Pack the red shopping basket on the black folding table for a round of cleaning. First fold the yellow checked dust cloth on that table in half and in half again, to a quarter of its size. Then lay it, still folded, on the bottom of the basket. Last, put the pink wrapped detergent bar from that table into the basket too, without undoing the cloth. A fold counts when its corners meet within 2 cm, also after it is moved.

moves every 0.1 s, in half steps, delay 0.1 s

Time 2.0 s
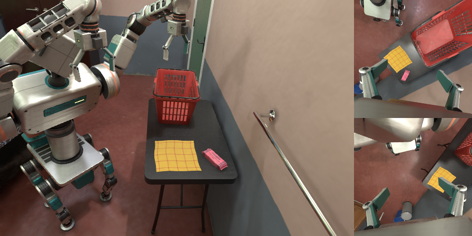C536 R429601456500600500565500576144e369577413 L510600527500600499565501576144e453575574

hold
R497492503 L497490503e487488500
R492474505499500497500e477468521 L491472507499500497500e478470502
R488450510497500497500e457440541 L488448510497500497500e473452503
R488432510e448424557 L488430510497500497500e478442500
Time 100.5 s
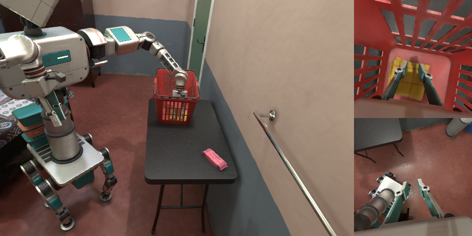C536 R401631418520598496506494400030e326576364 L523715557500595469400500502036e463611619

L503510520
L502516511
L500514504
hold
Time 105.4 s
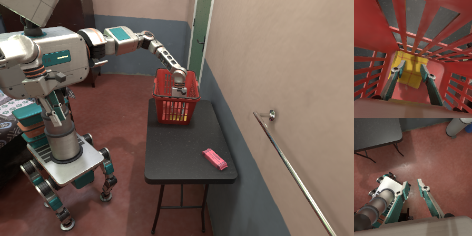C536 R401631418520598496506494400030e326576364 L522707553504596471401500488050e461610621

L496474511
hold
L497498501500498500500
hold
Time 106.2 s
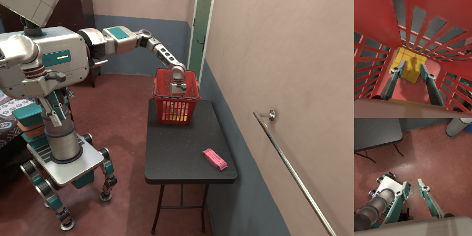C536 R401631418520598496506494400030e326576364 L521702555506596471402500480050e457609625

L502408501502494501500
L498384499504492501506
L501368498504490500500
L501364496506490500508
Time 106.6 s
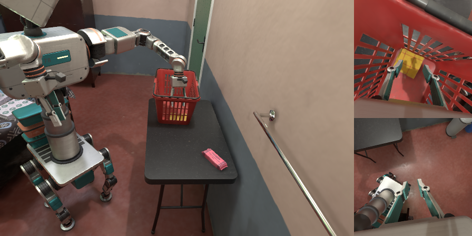C536 R401631418520598496506494400030e326576364 L522687555507596473403500476066e455608627

L506362489506490500500
L510364478506488502506
L521374456506488502500
L530386437506486502500
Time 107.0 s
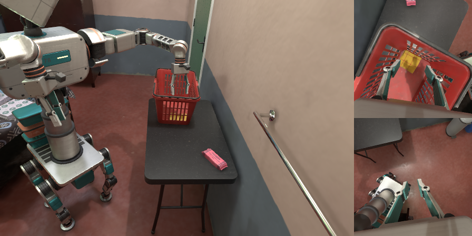C536 R401631418520598496506494400030e326576364 L523664554508597476405501470080e454607627

L541408413508486501500
Re498500499 L548430396508486501500e587480405
L553456381506488500500
L557474376506488500500
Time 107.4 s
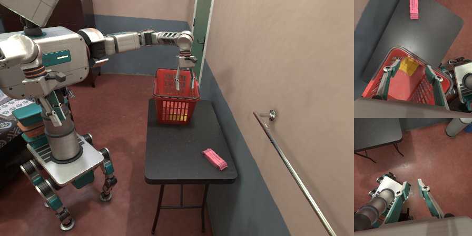C536 R401631418520598495506494400030e326576364 L529649539509598481407501462080e467605616

L558492374507488498500
L558504374505488498500
L559512373505488498500
L558520374505488498500
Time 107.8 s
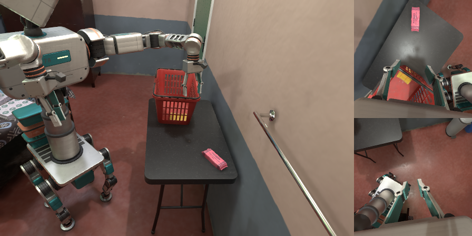C536 R401631418520598495506494400030e326575364 L539647518510598485410503456080e480601595

L558530374505488498500
L557538378505488498500
L558548381503490497500
L556556386503490497500
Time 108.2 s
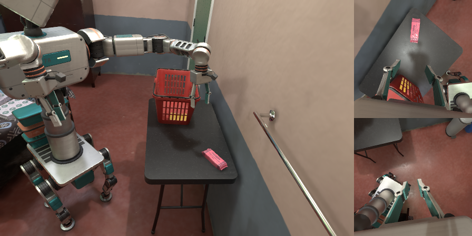C536 R401631418520598495506494400030e326575364 L548651497511599489414504450080e487600571

L552566389503492497500
L549570399503490497500
L540564417503492497500
L531552439503494497500
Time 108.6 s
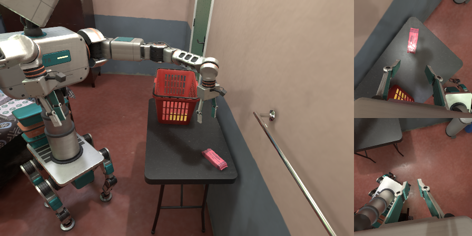C536 R401631418520598495506494400030e326575364 L557661478511599492416505445080e488603544

L520532465
hold
hold
L504504501
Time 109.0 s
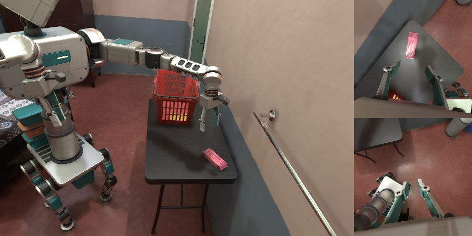C536 R401631418520598495506494400030e326575364 L560667472512599494417506444080e483605526

hold
hold
R500504500 L500506500
R500516500e503520497 L500518500e505514508
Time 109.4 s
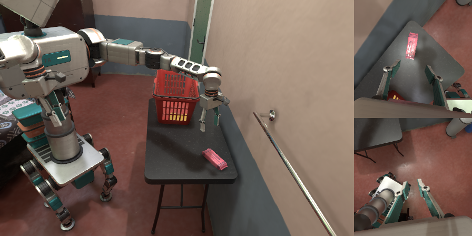C536 R401631418520598496506494400030e326575364 L560667472512599494417507444080e483605526

R500536500502500501500e507542492 L500538500e512530513
R501556498e511560489 L502560501e516544515
R503558497501500503500e512558490 L502564501501500503500e515546516
R503560499e515562489 L500566500e520550520
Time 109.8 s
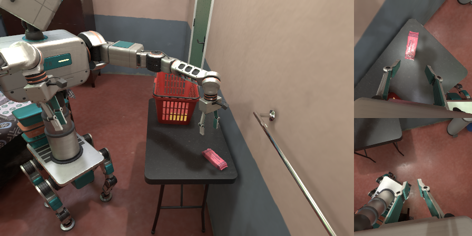C536 R401638418520598496506495400030e327581363 L560674472512599494417507444080e485610527

R500560500e516564487 L499562502e525552524
R500558500e516566485 L500562500e525554529
R503554499502500501500e516560485 L501556498e525548529
R500550500e516558485 L498552499e526546527
